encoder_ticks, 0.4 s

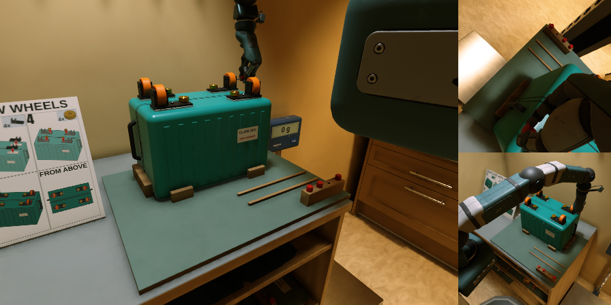R joints 23 70 41 75 167, 691 -272 283, 51 -6 -86, -84 15 -51, 3, tips 17 34 125, 16 60 125, 7 45 63. Torso joints 853. Base. Camera 57 334 399, 69 -60 -41, -65 -76 1
2306,2849,2515,2899,3943,3,17,34,125,16,60,125,7,45,63,853,0,0,2048

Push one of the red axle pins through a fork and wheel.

2303,2849,2515,2898,3948,0,18,53,118,19,43,119,7,45,64,853,0,0,2048
